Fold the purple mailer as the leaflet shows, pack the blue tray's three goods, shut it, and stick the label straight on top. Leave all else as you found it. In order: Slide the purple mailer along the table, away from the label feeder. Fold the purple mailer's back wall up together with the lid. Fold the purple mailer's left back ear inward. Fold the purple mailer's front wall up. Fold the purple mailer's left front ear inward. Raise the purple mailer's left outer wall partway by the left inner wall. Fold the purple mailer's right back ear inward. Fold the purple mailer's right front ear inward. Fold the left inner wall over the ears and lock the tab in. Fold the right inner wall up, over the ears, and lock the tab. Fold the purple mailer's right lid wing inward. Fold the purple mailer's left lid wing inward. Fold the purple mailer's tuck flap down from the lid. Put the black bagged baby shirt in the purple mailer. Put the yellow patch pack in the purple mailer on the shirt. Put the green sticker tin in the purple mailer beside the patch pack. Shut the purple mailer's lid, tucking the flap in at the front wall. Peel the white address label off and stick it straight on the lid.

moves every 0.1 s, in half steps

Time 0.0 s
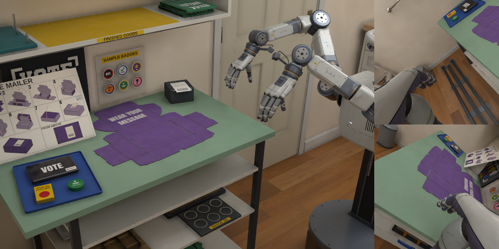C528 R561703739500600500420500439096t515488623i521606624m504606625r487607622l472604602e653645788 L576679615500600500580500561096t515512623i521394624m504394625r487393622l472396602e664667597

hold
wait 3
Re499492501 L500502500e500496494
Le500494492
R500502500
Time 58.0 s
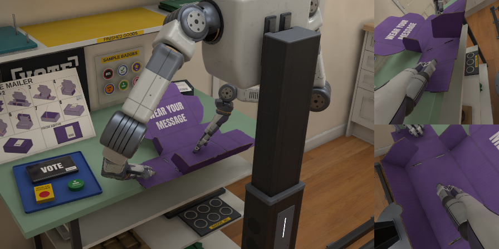C528 R533725625535583456414547519032t555604574i527643597m508658596r485648593l460622586e615665622 L457738578504599513468513406023t555396574i526360600m501356612r483358601l460379588e461636496

Rm495495506 L543482453511494502500m501499499
R507518495m494494507r496495506 L569500425520492505500i501498498m503492493r500498498e629498434
Rm494494507r495495506 L577504413524492506500m503491492e659502442
Rm493494507r495494506 L575506412523492508500m502493492
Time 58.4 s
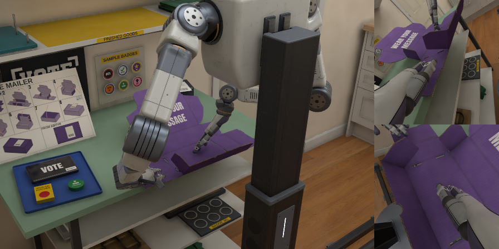C528 R533725625534583457413546520032t555604574i527643597m507657597r484648594l460622586e616665622 L469736565501597524472524407027t555396574i527357597m504352608r482355598l460379588e481634485

Rm494493508r496494507 L573506415523492508500m501495494
Rm494493508r496493507 L558506434517492505500
Rm494493508r496493508 L530502468509496502500
Rm494492509r496492509
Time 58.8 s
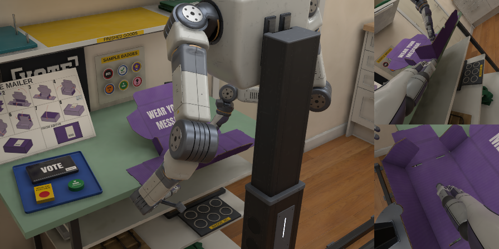C528 R532725625534583457413545519031t555604574i527643597m505657597r483647594l460622586e616665622 L480736552495593536475534409029t556396574i527356597m504347602r482355597l460379588e505633482

Rm494492509 L497500503500500500500
Rm494492510r496491510 L497502503
Rm494491510
Rm494490511 L497506503
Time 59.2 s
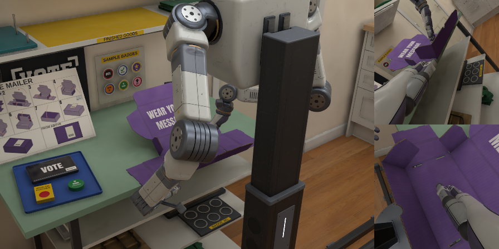C528 R532725625534584457413545519031t555604574i527643597m505656599r482646596l460622586e616665622 L480736552495593536475534409029t556396574i527356597m504347602r482355597l460379588e506633482

Rm494489511r497492508 L497540506502494507500e515530525
Rm494490510 L499578510503488511500e534562555
Rm494490510r497492508 L502602510502490510500e523578573
Rm494489511r497491508 L496598510e498574574
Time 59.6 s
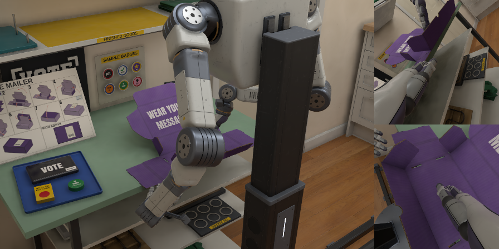C528 R532725625534584457413545519030t555604574i527643597m505655600r482645597l460622586e616665622 L479749554488592538478535409029t556396574i527356597m504347602r482355597l460379588e510643491

L485564519e481550550
L476524532e480524525
Rm494488511r498491509 L470500538e479510508
Rr498490509 L472492537e480504504
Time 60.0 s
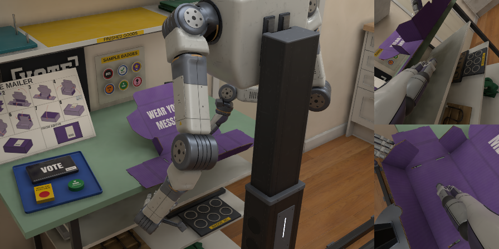C528 R532725625533584457413545519030t555604574i527643597m504654601r482645597l460622586e616665622 L475757559488592537478534409029t556396574i527356597m504347602r482355597l460379588e506651499

Rm494488511r498490510 L483470525e491486483
Rm494488512 L492446512e500466462
Rm494488512 L492436509499504499500e487458452
Rr498491509 L482440519499510499500
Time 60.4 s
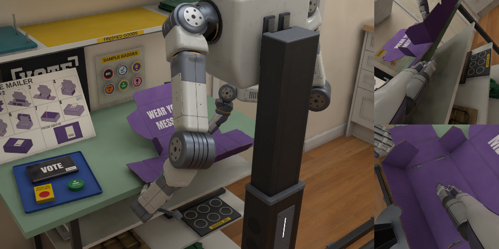C528 R532725625533584457412544519030t555604574i527643597m504654601r482644598l460622586e616665622 L473749562488592537477533409029t556396574i527356597m504347602r483355598l460379588e504645493

Rr498491509 L465450535496520496500
Rr499492509 L455460546494530495500
L458462549493534493500
L471460541494536492500m499499499
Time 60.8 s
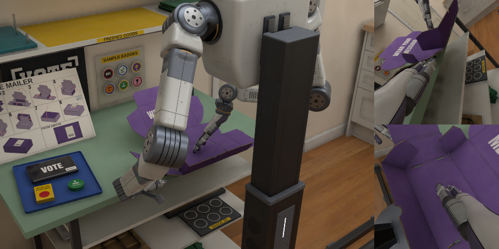C528 R532725625533584457413545519030t555604574i527643597m504654601r482644598l460622586e616665622 L467741569496594535464531412029t556396574i527357597m505347603r483355598l460379588e486641490

Rr499493507 L482456538495536490500e397480514
Rr499493507 L483454539497536489500m499498498e403482523
R515522495489500479500m494487512 L488454546495534487500e412486531
Rr499493507 L492452553495534487500m499497496
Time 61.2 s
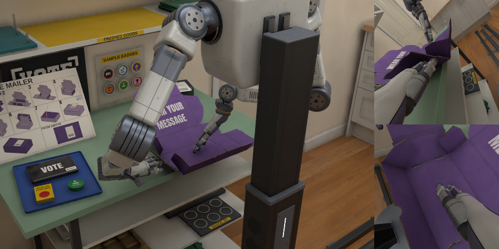C528 R532725625533584457413545519030t555604574i527643597m504654601r482644598l460622586e616665622 L463731578512595530443531424029t556396574i527357597m504348604r483355598l460379588e466637494

L498452558497536489500
L503450562497534489500m500496496
Rm494487513 L513456563497524492500
Rr499493506 L525466558498514496500
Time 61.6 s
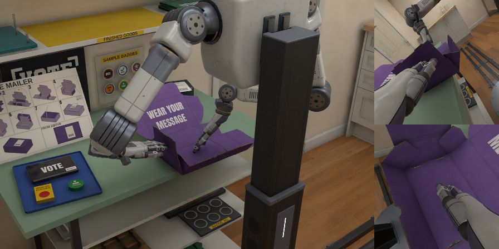C528 R531725625533584457413545519030t555604574i527643597m505654602r482644598l460622586e616665622 L464721589524594523430533437030t556396574i527357597m504345601r483355598l460379588e454638503

L538476554497506500500
Rm493488511 L539480544495500506500m500501500
Rm493487512 L519460523488494513500
Rr499492508 L499436504482490519500m500502502
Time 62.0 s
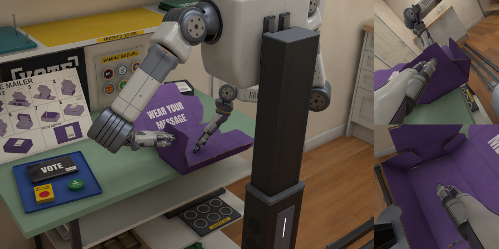C528 R532725625533584457413545519030t555604574i527643597m505654602r482644597l460622586e616665622 L470717597523595519428530438029t556396574i527357597m505347603r483355598l460379588e451638506

Rm493487512r499493507 L491430492480484519500m499497495
L498440487479480516500
L504448487481478515500m500495492
L504452490481478515500m500495493
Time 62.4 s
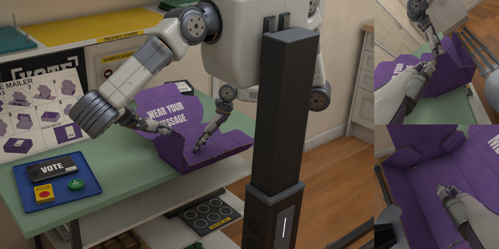C528 R532725625533584457413545519030t555604574i527643597m505654602r482644598l460622586e616665622 L469703594507600506434509425029t555396574i527357597m504348604r483355598l460379588e443624501

Rm493486512 L504454493479478516500m500496494
L505458494481478515500m500497496l500501500
L503472497488486510500m500498497
L500490500496494504500l500498497
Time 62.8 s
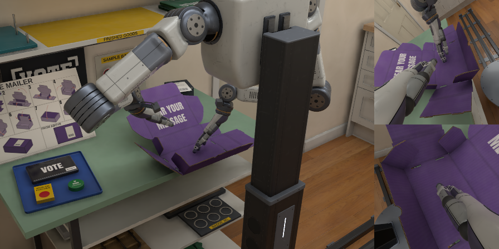C528 R532725625533584457413544519030t555604574i527643597m505654601r482644598l460622586e616665622 L470694592496600494445493417029t555396574i527357597m504347603r483355598l461381590e442621500

Rm492485513
Lm500498498
Rm492485514r499494507 L499500501m500497497
Lt504502501i500501501
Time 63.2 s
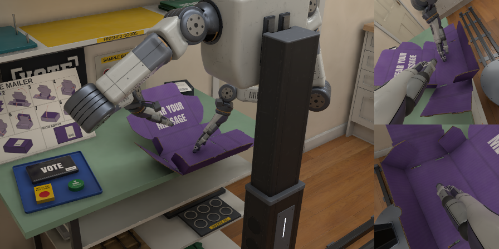C528 R531725625533584457413545519030t555604574i527643597m505653601r482644598l460622586e616665622 L470694592496600494445493417029t555396574i527357597m504347603r483355598l461380589e442621500

Rm492484514r499493508 Lt524521509i498504503m500502501r500501500
Rm492485514r499494507 Lt529554525i496507506m500509505r502504503l501497496
Rr499494506 Lt509586538i495509507m500521508r503506504l504496496
Rr500492508 Lt466602532i496510506m500522505r504511505l507496496
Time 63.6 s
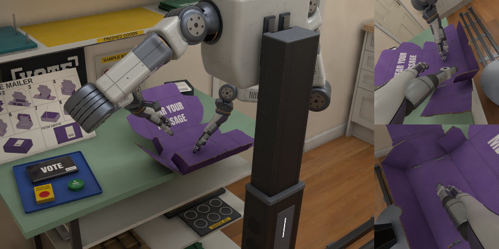C528 R531725625533584457413545519030t555604574i527643597m505654602r482644599l460622586e616665622 L470694592496600494445493417056t581428591i524362601m504353608r484358600l462379588e442620500

Rr500491509 Lt435590510i498507504m500509498r503507503l507496495
Rr499493507 Lt446554497m500501496
Lt469527490m500500498r501503501
Lt488511492m500502499
